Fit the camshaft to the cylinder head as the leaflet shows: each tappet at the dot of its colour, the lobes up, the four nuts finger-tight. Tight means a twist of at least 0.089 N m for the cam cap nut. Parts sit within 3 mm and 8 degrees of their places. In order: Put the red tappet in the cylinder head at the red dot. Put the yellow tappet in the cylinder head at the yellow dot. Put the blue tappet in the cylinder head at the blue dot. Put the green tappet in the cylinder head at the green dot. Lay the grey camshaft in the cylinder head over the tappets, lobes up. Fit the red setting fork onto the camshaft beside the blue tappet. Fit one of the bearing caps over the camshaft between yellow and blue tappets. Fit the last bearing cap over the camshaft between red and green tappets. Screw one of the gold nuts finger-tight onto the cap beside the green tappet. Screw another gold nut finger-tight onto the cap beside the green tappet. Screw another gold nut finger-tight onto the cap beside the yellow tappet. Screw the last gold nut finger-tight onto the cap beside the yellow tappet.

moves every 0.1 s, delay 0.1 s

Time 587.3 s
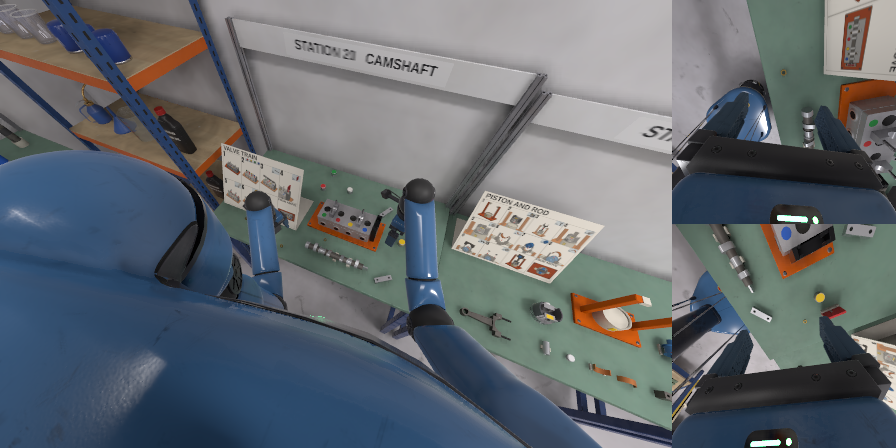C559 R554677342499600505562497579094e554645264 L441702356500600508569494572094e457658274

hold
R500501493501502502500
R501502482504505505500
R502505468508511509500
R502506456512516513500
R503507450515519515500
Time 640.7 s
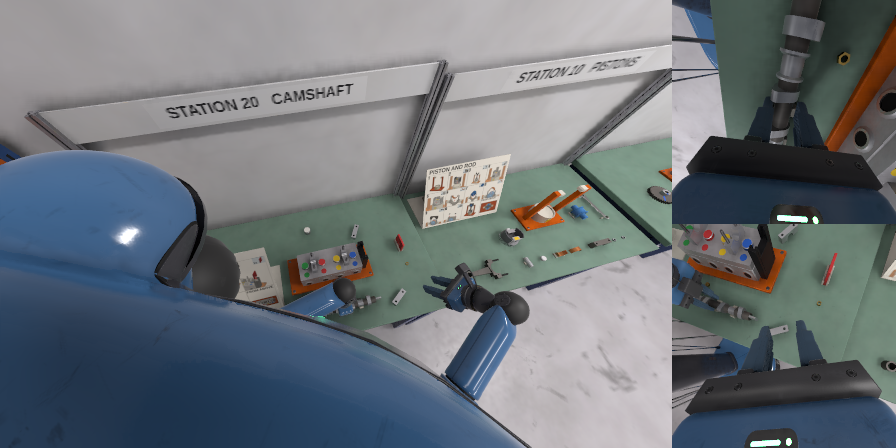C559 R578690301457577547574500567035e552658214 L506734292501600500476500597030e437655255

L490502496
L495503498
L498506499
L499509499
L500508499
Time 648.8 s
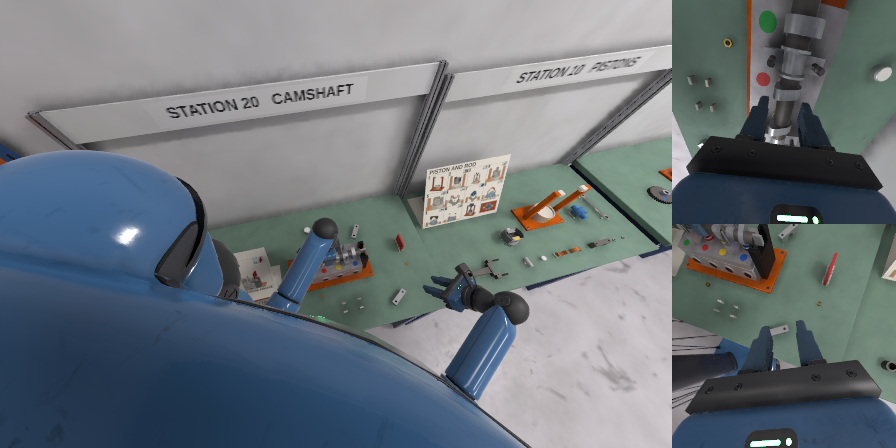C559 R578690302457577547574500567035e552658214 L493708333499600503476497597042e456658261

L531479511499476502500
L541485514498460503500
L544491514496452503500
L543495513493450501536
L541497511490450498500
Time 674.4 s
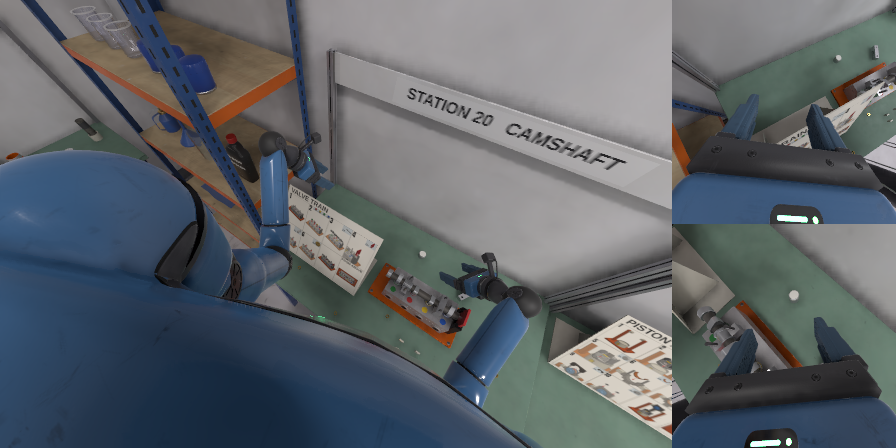C559 R604695313477576560594501535086e560658222 L494653384562576519530500405068e458650305

R544544491500497499500
R541543491499497499500
R536540492499498499500
R525532494499499499500
R513524497
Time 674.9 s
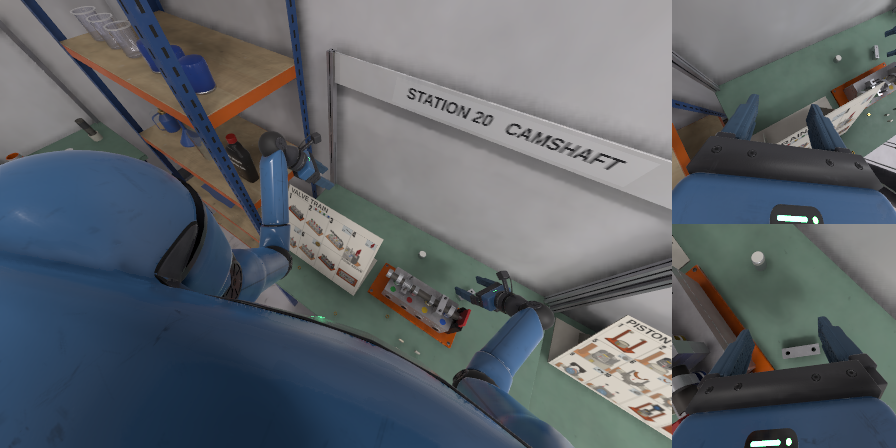C559 R627719308474576559592500540090e577654231 L494653384562576519530500405068e458650305

R505513499
R501503499500500500500
hold
hold
hold
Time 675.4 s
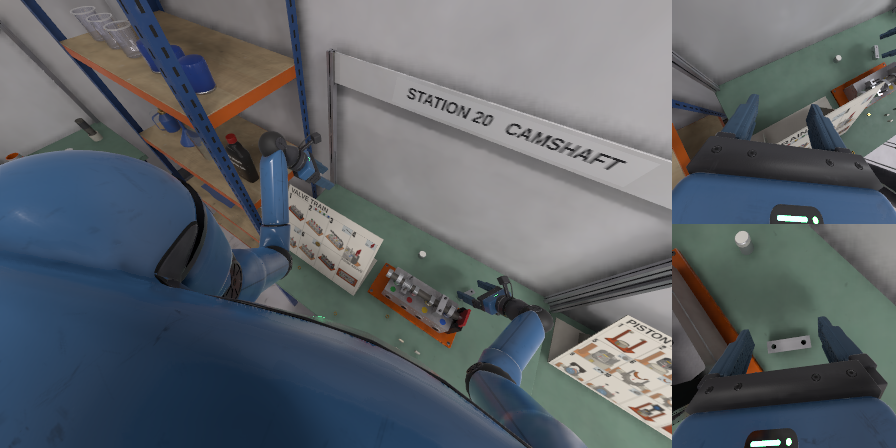C559 R631725307474576559591500541090e583652234 L494653384562576519530500405068e458650305

hold
R501511498
R502522496
R502523497
R502518499
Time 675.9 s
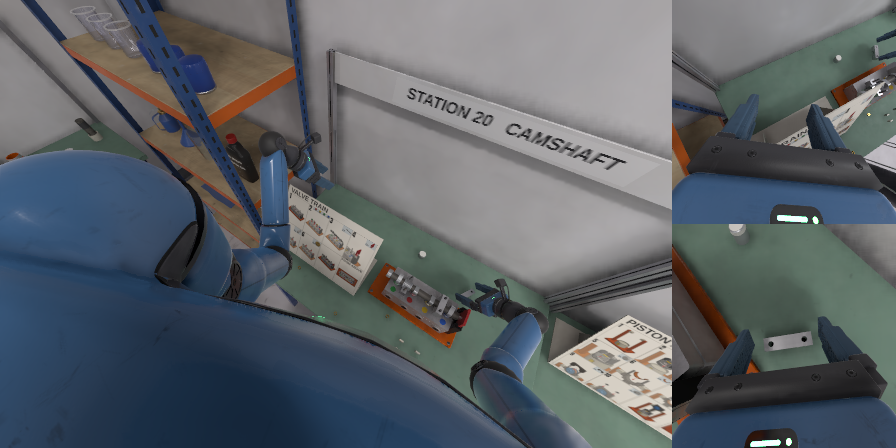C559 R631732306473576559591500541090e585651235 L494653384562576519530500405068e458650305

R500511500
R500503500499500499500
hold
R499499499500500500460
R499500499500500500460
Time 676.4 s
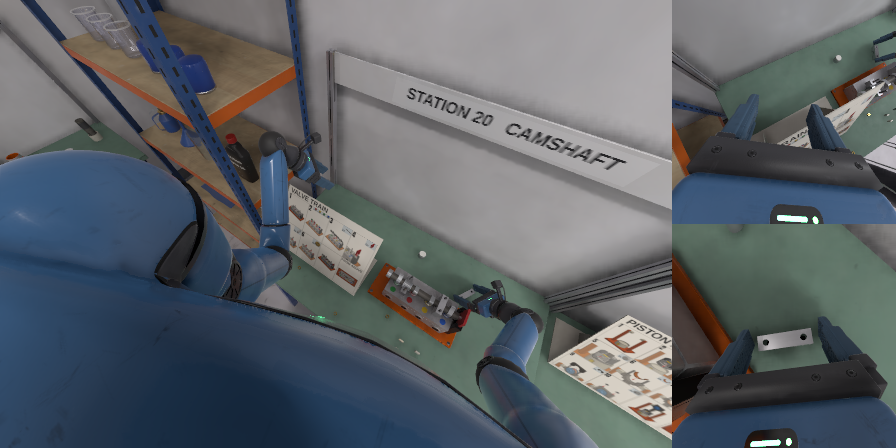C559 R631735306474577558591500541090e588649237 L494653384562576519530500405068e458650305

R500500500500500500460
hold
R500500500500500500460
R500500500500500500490
R500500500500500500490
R500500500500500500490
hold
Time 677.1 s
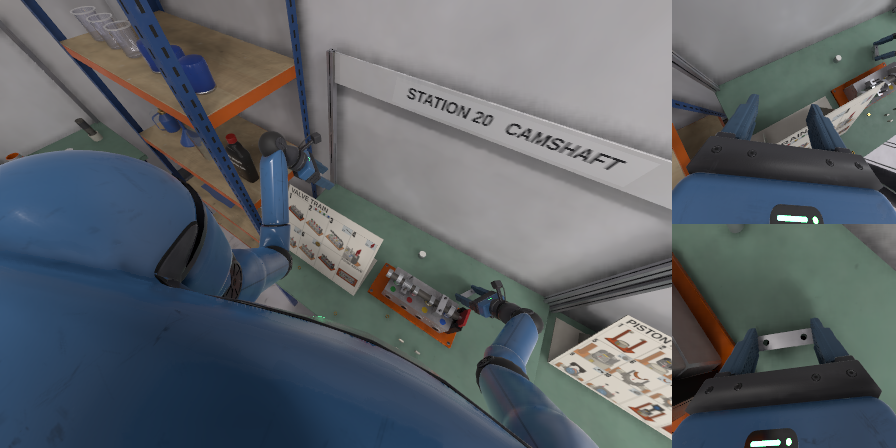C559 R631735306474577559591500541071e588649237 L494653384562576519530500405068e458650305

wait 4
R500492499
R500482499500499500500
R497470500500497500500
R494458500501494500500
R487449500501492500500
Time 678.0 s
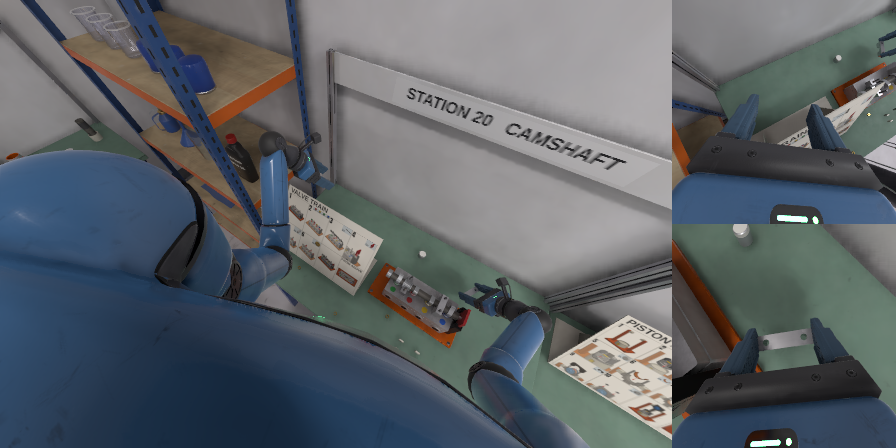C559 R631726306472577558590500543071e584651234 L494653384562576519530500405068e458650305

R480446500500490501500
R471450501500489501500
R463458502500489501500
R454469503500489501500
R447479503500488501500
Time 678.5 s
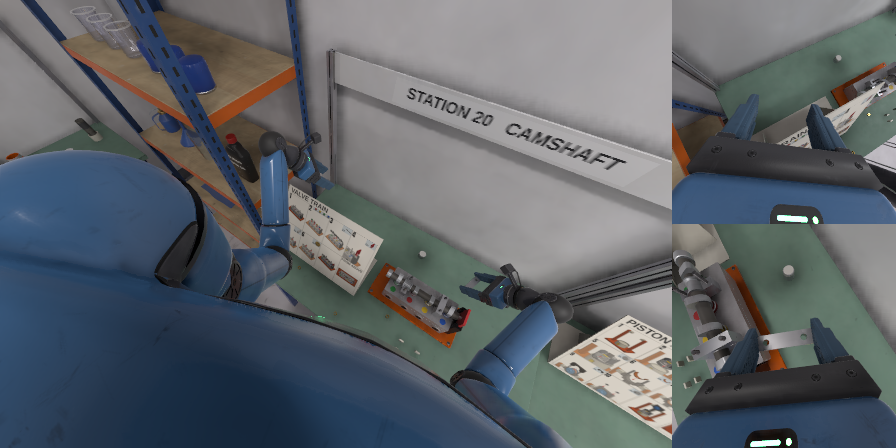C559 R616700306463577551581500559071e574655230 L494653384562576519530500405068e458650305

R441489502501488501500
R439496502501488501500
R438499502500489501500
R439501502500490501500
R445503502501491501500
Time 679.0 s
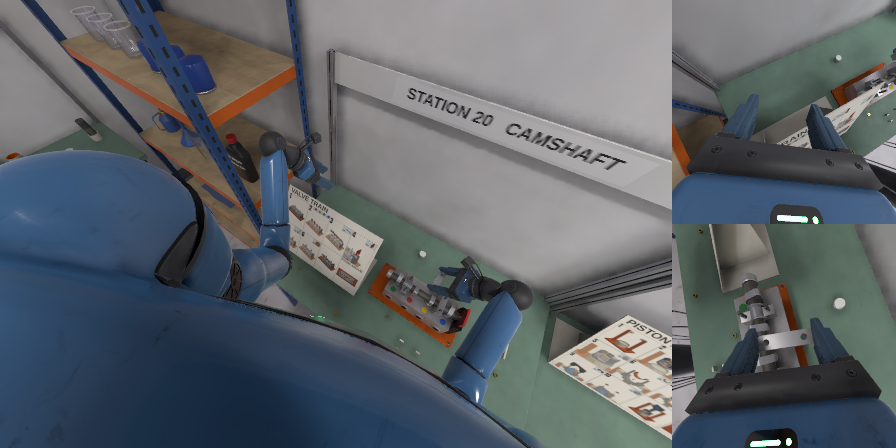C559 R584696308452577542566500575071e561658224 L494653384562576519530500405068e458650305

R454504502501493501500
R468507501500495500500
R482509501
R492506501500499501500
hold
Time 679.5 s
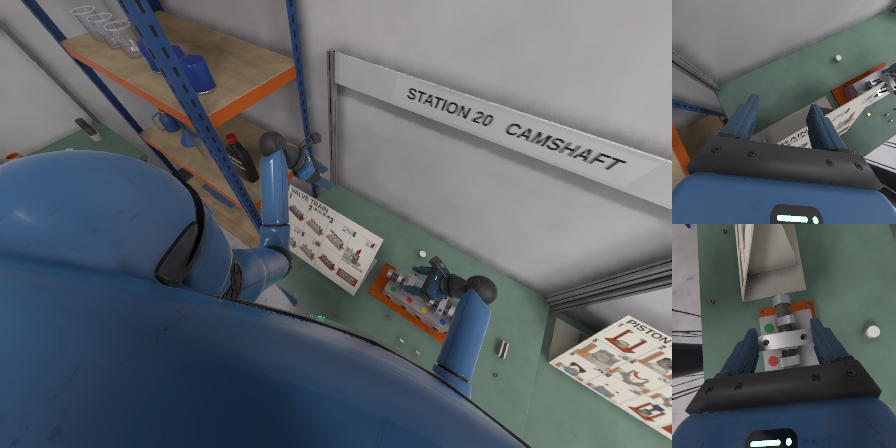C559 R565699309448577538559500581071e555658218 L494653384562576519530500405068e458650305

hold
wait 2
R500500500
R500501500
R499502501
R499504500
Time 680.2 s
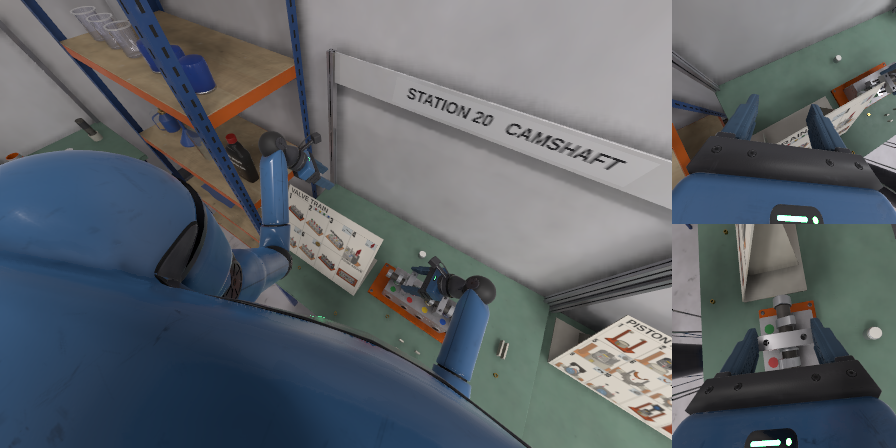C559 R565700309448577538559500581071e555658218 L494653384562576519530500405068e458650305

R500504500
R500504500
R500505500
R500505500
R500505500
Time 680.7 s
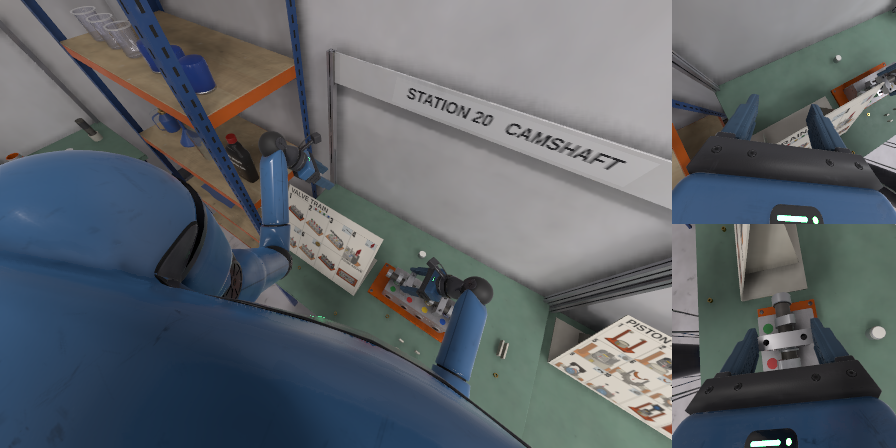C559 R565702309448577538559500581071e555658218 L494653384562576519530500405068e458650305

R500505500
R500505500
R500504500
R500504500
R500505500
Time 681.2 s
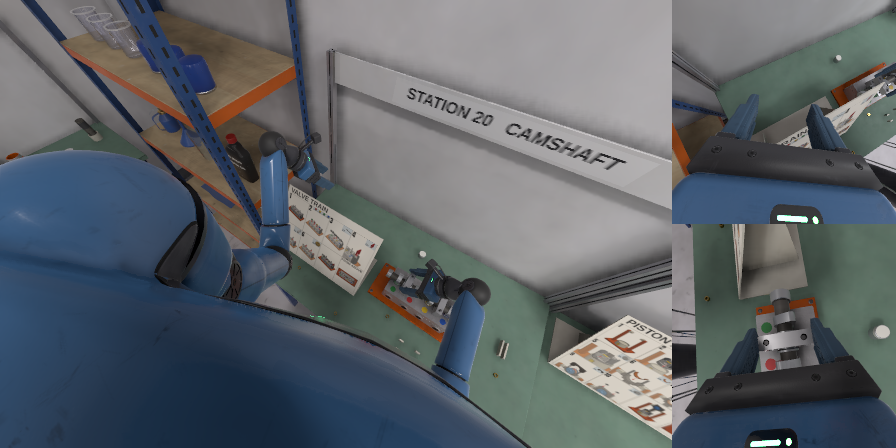C559 R565705309448577537559500581071e555658218 L494653384562576519530500405068e458650305

R500505500
R500505500
R500504500500500500510
R500501500500500500509
R500500500
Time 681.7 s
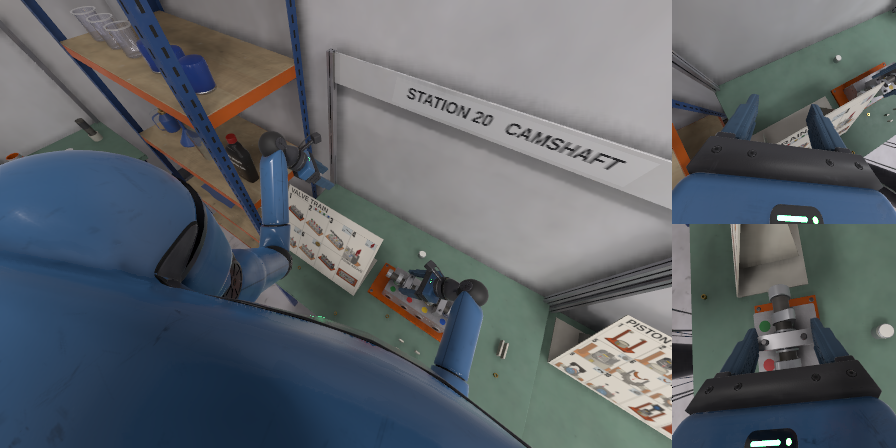C559 R565708309448577538559500581071e555658218 L494653384562576519530500405068e458650305

hold
hold
hold
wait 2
R500493499 L501496494501501501460
R502487498500501500500 L501494487501503501460
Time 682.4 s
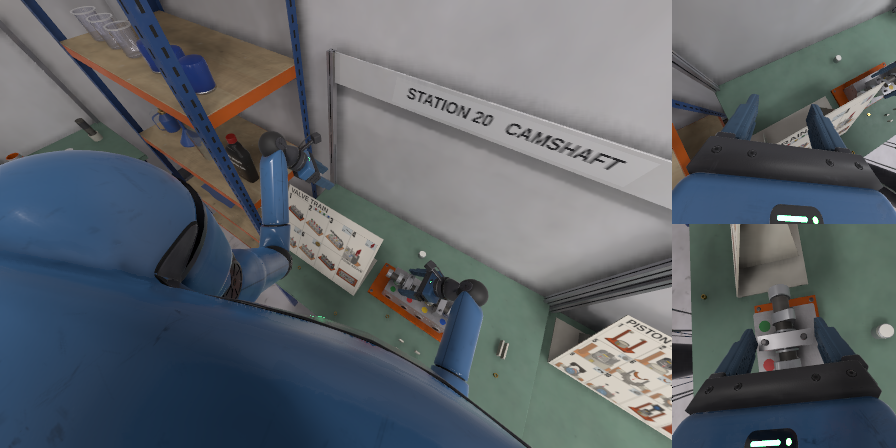C559 R565707309448577538559500581080e555658218 L494652384562577519530500404068e458650305

R510486492500503500500 L502502478502504502460
R519487485500505500500 L503513469503505504469
R530487475500508500500 L504525459505508505500
R540488468500511500500 L505533453506510506500
R546489464500513500500 L505537451506510508500
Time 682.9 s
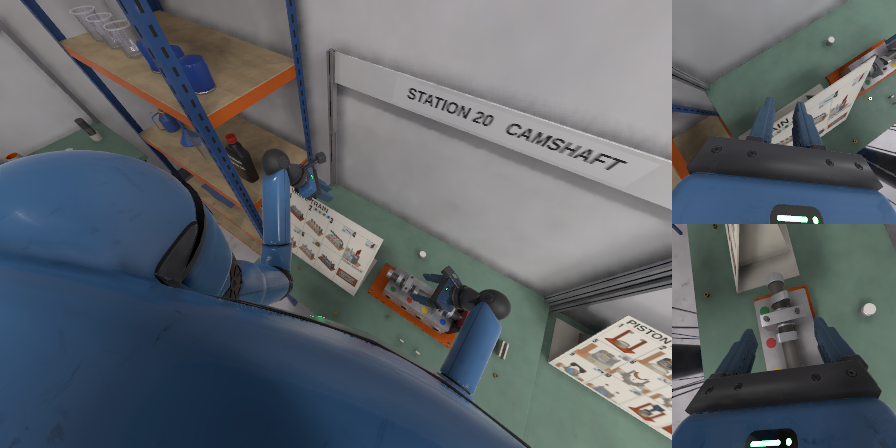C559 R576700300452577543567500574080e553658214 L496660367558579518519508402028e459654292

R548490463500515500500 L504539451506511509500
R549491463500516500500 L504540452505512509500
R550491463499517500500 L504540453504511509500
R550491462499517499500 L504540452503511511500
R550491462499516499500 L503541451502512512500
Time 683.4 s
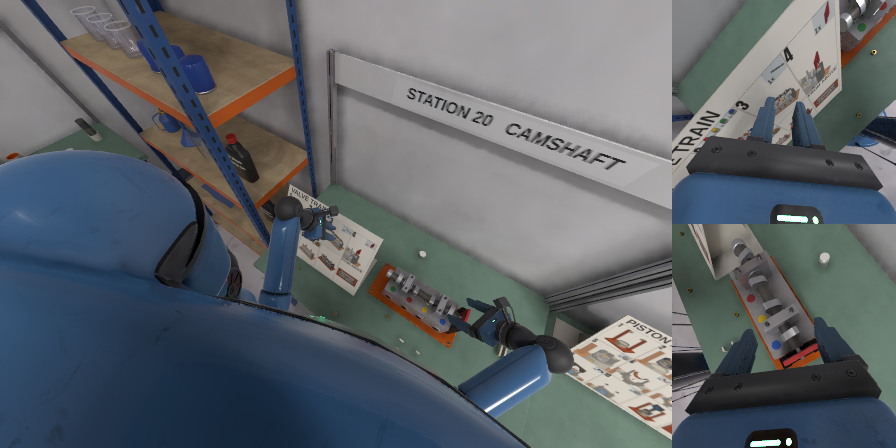C559 R602694280467576556586500551080e549658214 L498682340547587515495519402027e458658261

R547491464500514500500 L503540451501512512500
R542492468500512500500 L503540451499511513500
R533495475499509500500 L502540451498511514500
R523496483499505500500 L502540451497511514500
R512498491499502499500 L502540452497511514500
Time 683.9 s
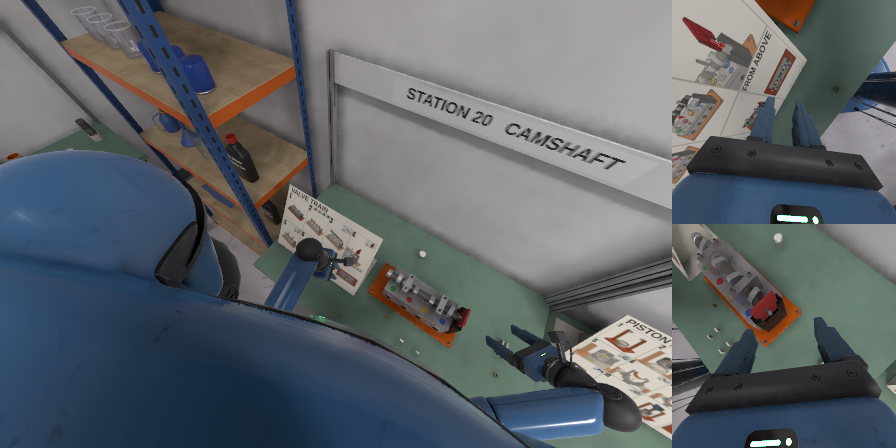C559 R624690263480576562595500531080e556658217 L499704313526596506469514406027e445654242

L501540453497510513500
L501538457498509512500
R500499501 L501535462498508511500
L501529474499505508500
R501500500 L501522486499503504500
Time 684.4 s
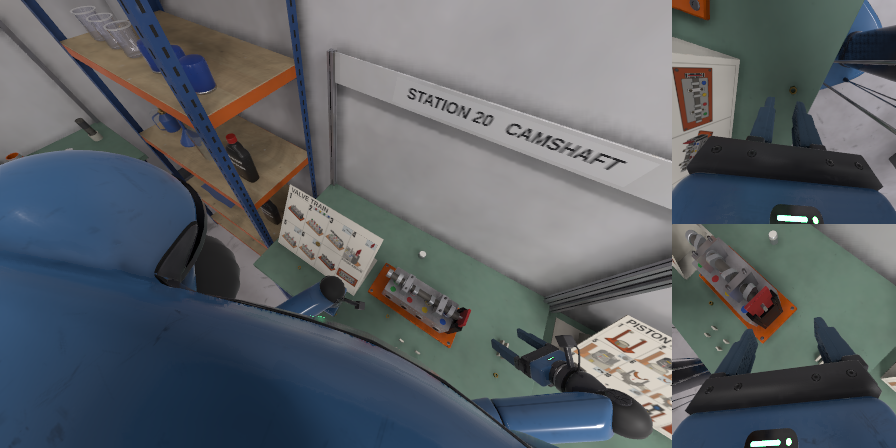C559 R626690261481577561595500530080e559658217 L500725290502600501451502413027e431652249

L502512494
L501503498
hold
hold
hold
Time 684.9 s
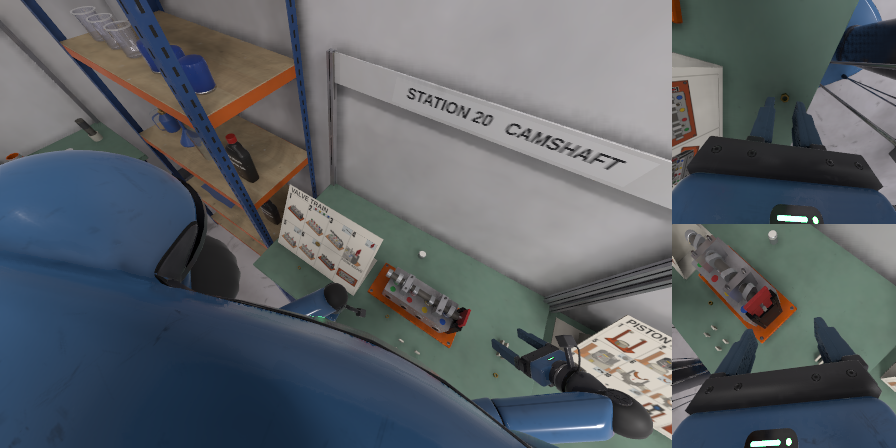C559 R626690261481577561595500530080e559658217 L500730287500600500450500414027e430653252

L501510499500505500500
L501520498500510500500
L500520499500507500500
L500516500500503500500
L500509500
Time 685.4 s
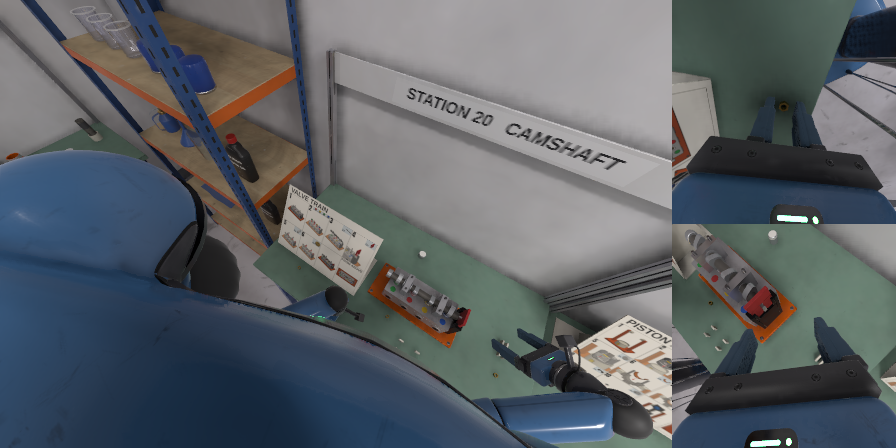C559 R626690261481577561595500530080e559658217 L500737287500600500442500419027e432653253

hold
hold
L500499500500500500473
hold
L500500500
hold
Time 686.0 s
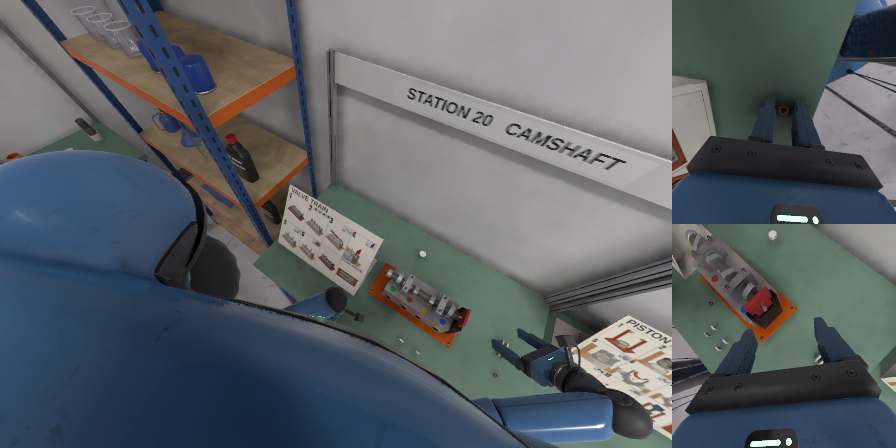C559 R626690261481577561595500530080e559658217 L500739287500600500441500419019e433654254

hold
hold
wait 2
L503494501501499499500
L509486502501498497500
L520480505503495492500
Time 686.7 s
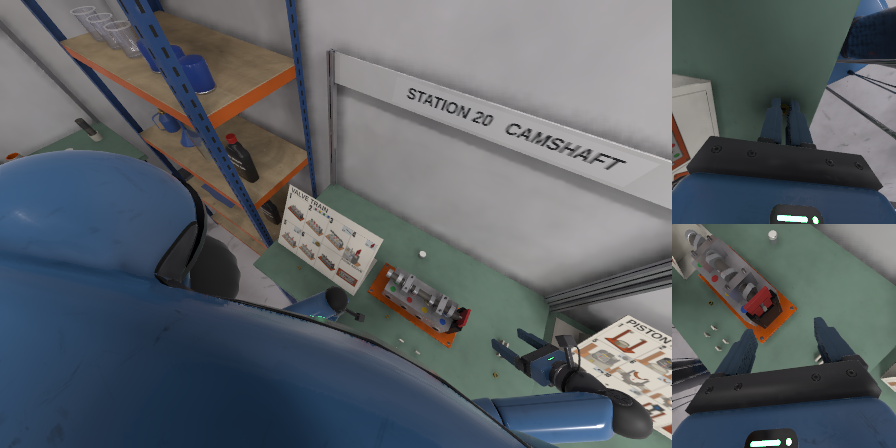C559 R626690261481577561595500530080e559658217 L501737287501600501442501419012e432653254

L532475509505492487500
L543470512506490483500
L551467513505487480500
L553467514502486483500
L552467514498486488500
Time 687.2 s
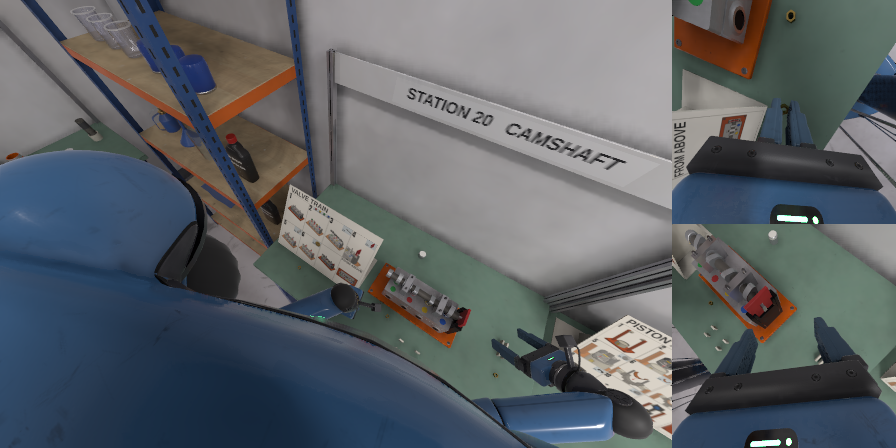C559 R626690261481577561595500530080e559658217 L523721293528595512462522410012e432654256

L550468513495485496500
L549470512492485504500
L548472511490486512500
L545475511490487517500
L540480510491489518500
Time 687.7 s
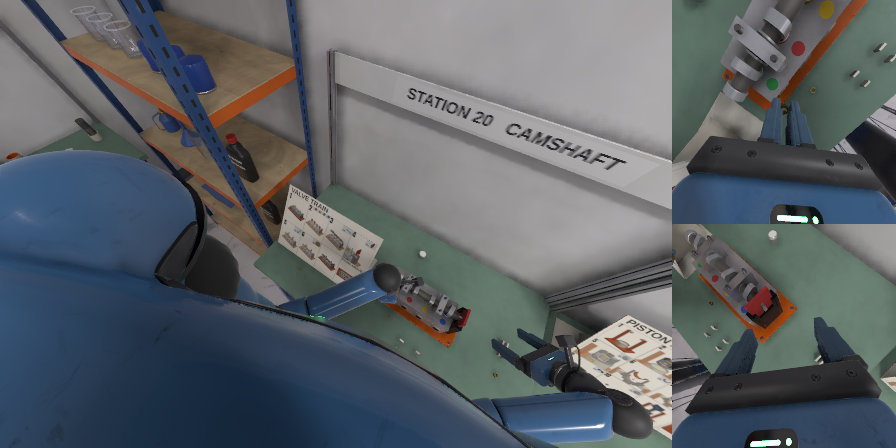C559 R626690261481577561595500530080e559658217 L551705300520598507488510401012e459658267

L533488508493492515500
L521498504496495509500
L510506502499498504500
L502506501500499501500
hold
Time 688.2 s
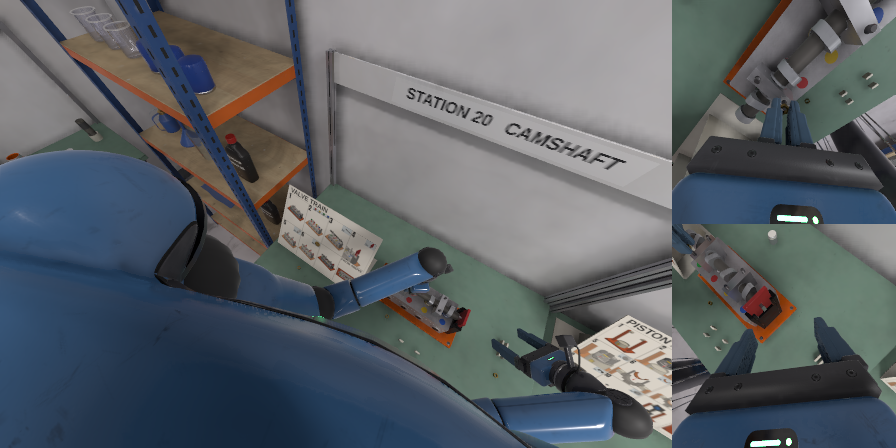C559 R626690261481577561595500530080e558658217 L563702302500600500498500400012e488653276

hold
hold
L501500500
hold
hold
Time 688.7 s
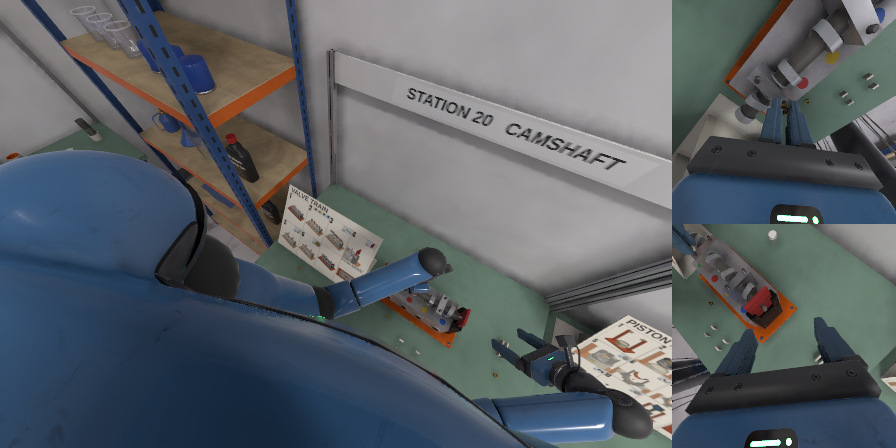C559 R626690261481577561595500530080e559658217 L563703303500600500499500400012e488653276

hold
hold
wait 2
L501500500
L501502499
L500503499
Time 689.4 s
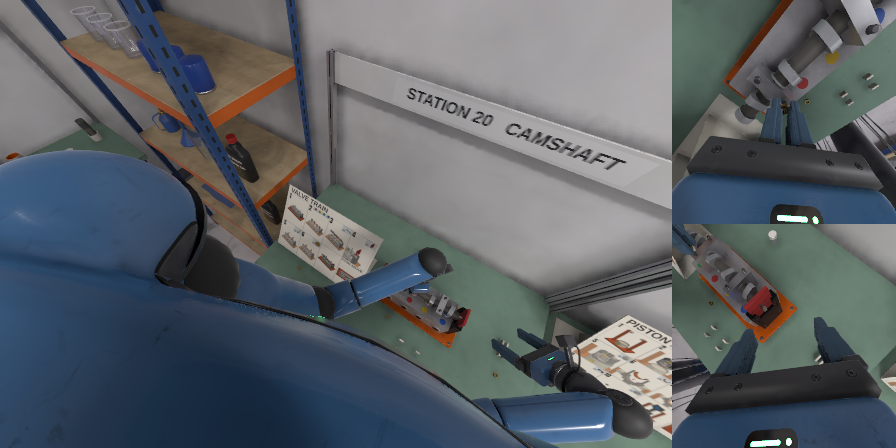C559 R626690261481577561595500530080e559658217 L563703303500600500499500400012e488653277

L500503500
L500504500
L500503500
hold
hold
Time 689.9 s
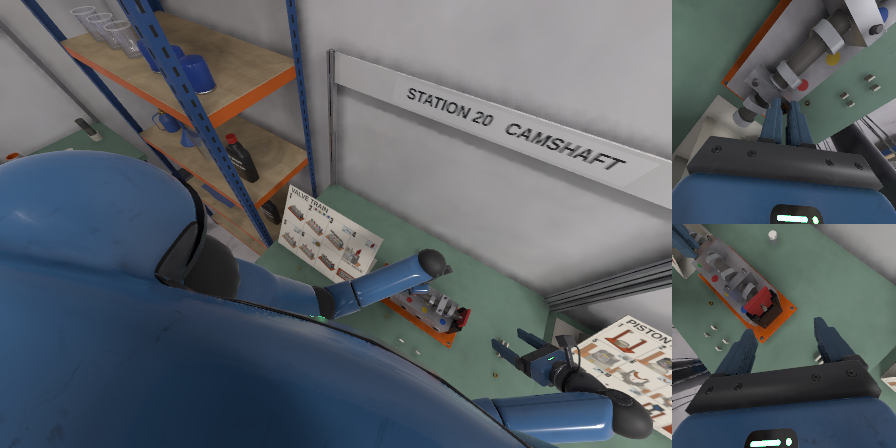C559 R626690261481577561595500530080e559658217 L564705302500600500499500400012e488653276

L500500500500524500500
L500500500500548500500
L500500500500555500500
L500500500500556500500
L499500500500556500500
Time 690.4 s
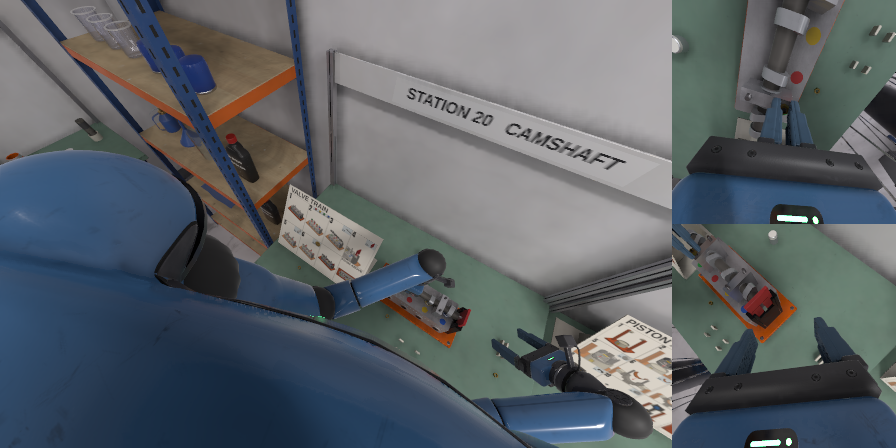C559 R626690261481577561595500530080e559658217 L563705302500600500445500417012e488653277

L499501500500556500500
L499501500500556500500
L499501501500556500500
L500501501500556500500
L500501501500556500500
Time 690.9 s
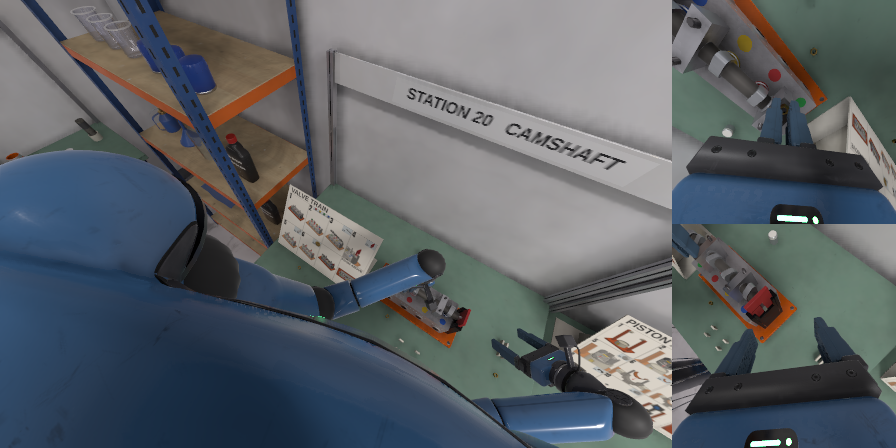C559 R626690261481577561595500530080e559658217 L563705302500600500400500509012e488653277

L500501501500556499500
L500501501500556499500
L500501501501556500500
L500501501501557500500
L501501501500557500500
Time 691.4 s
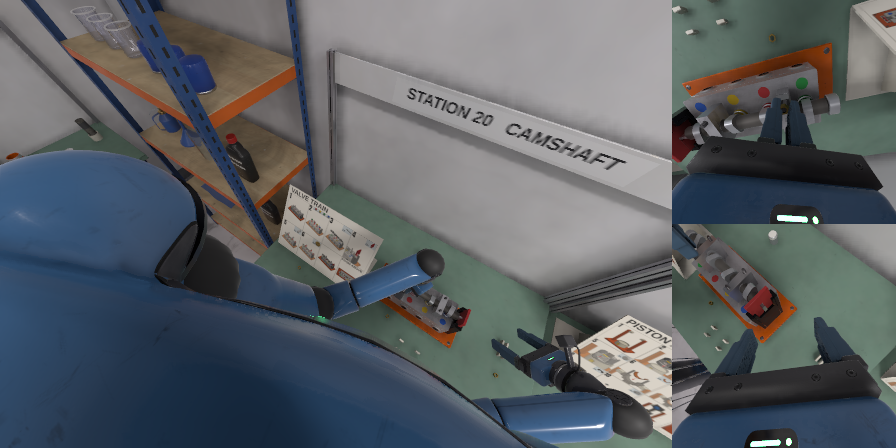C559 R626690261481577561595500530080e559658217 L563705302500600500460500592012e488653276

L501501501500556500500
L501501501500556500500
L501501501500556500500
L501501501500556500500
L501501501500556500500
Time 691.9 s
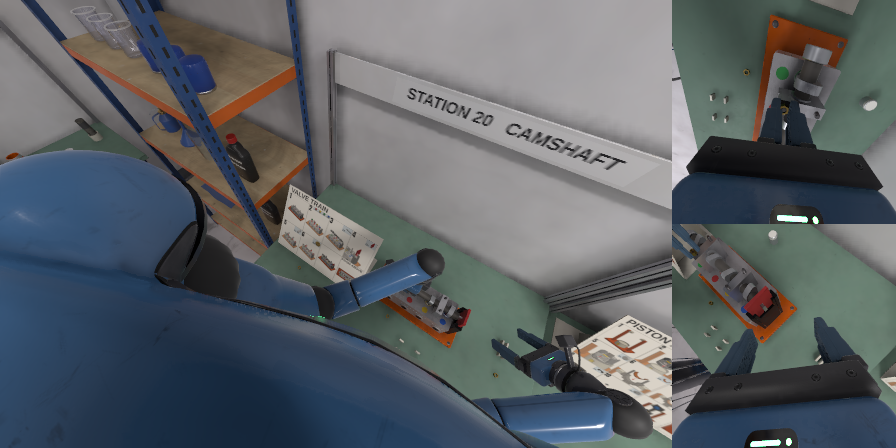C559 R626690261481577561595500530080e559658217 L563705303500600500562500578012e488653277

L502501500500556500500
L502501500500556500500
L501501500500556499500
L501501500500556499500
L501501499500556500500
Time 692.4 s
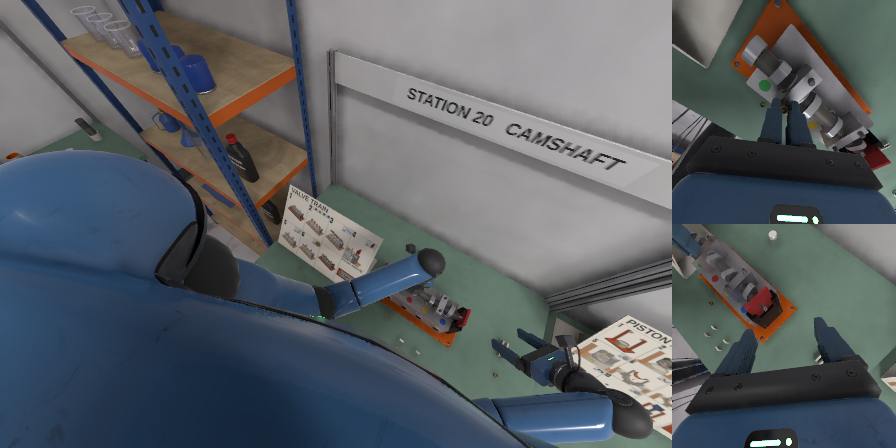C559 R626690261481577561595500530080e559658217 L563705303500600500599500483012e488653277

L501501499500552500510
L501501500500533500508
hold
L500501500500502500500
L500500500500496500500
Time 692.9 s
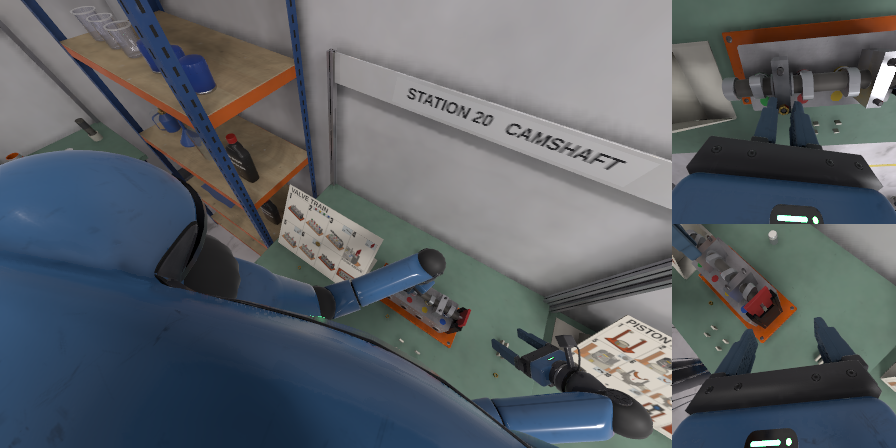C559 R626690261481577561595500530080e559658217 L564705303500600500563500422022e489652277

L500500499500475500500
L499499499500454500500
L499499499500445500500
L499500500500443500500
L500500500500443500500
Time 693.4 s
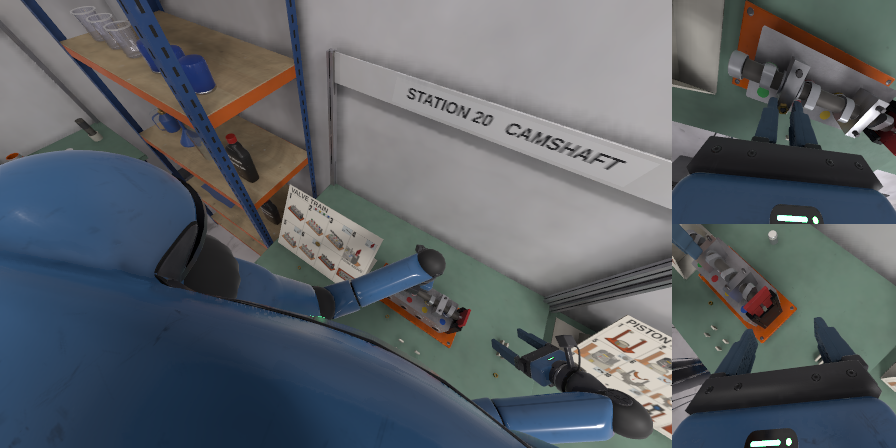C559 R626690261481577561595500530080e559658217 L563705303500600500591500459020e488653277

L500500500500443500500
L500499500500443500500
L499499499500443500500
L499500499500443500500
L500500500500443500500
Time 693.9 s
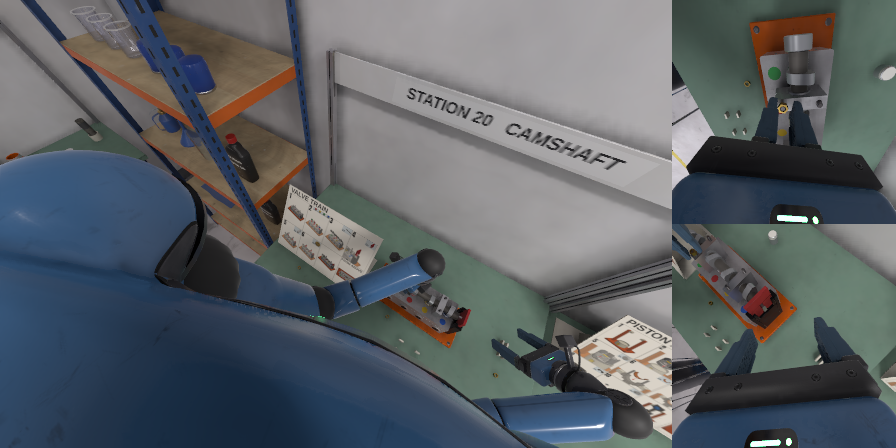C559 R626690261481577561595500530080e559658217 L563705302500600500571500570020e488653276

L500500500500443500500
L500500500500443500500
L500500500499444500500
L500499500499444500500
L500499500500443500500
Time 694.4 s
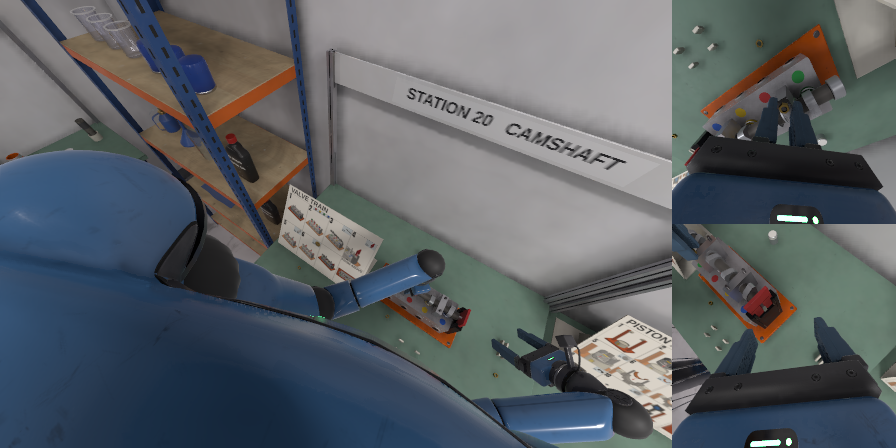C559 R626690261481577561595500530080e559658217 L563705302500600500471500596020e488653276

L500500500500443500500
L500500500500443500500
L500500500500443500500
L500500500500443500500
L500500500500443500500
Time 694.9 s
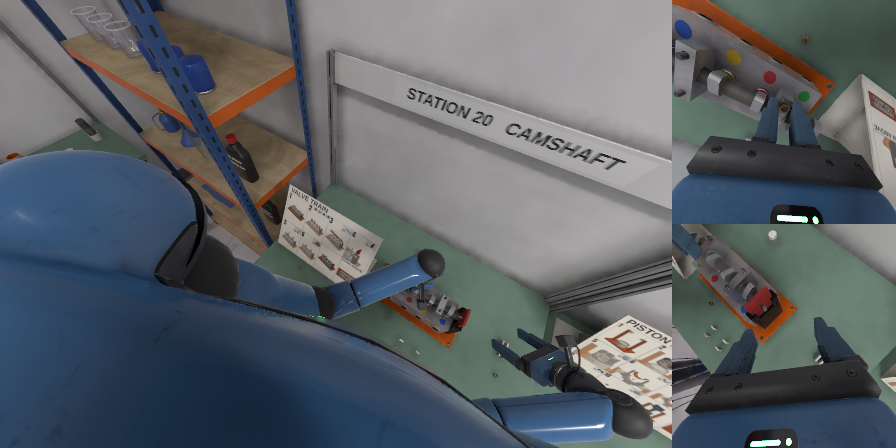C559 R626690261481577561595500530080e559658217 L563705303500600500402500518020e488653276

L500499500500443500500
L499499500500443500500
L499500500500443500500
L500500500500447500480
L500500500500468499500
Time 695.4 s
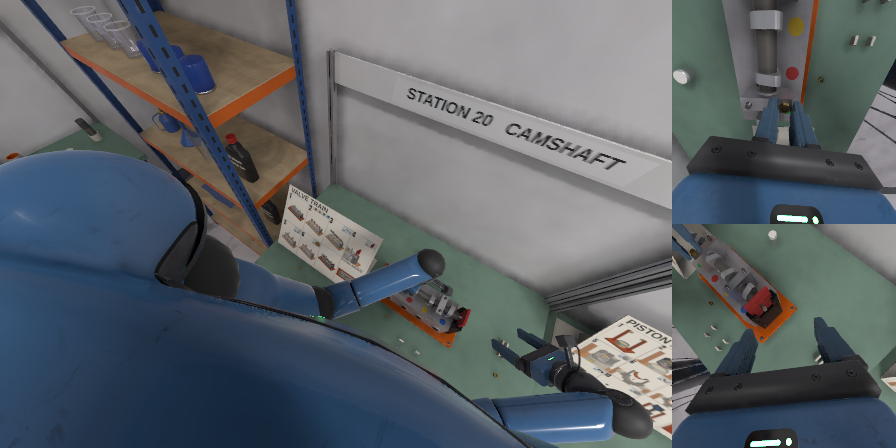C559 R626690261481577561595500530080e559658217 L563705303500600500439500421020e488653276

L500500500500489499500
L500500499500498500500
hold
hold
L500499500500504500500
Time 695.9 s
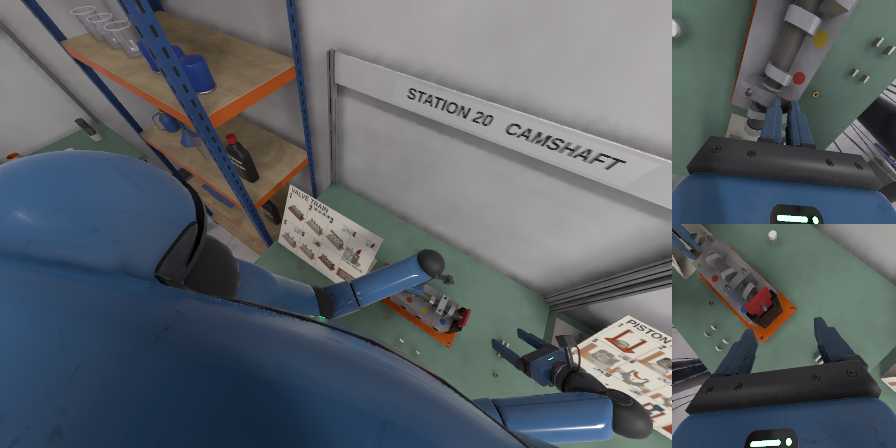C559 R626690261481577561595500530080e559658217 L563705302500600500464500407012e488653276

L500499500500524500500
L500499500500546500500
L500500500500555500500
L501500500500557500500
L501500500500557500500
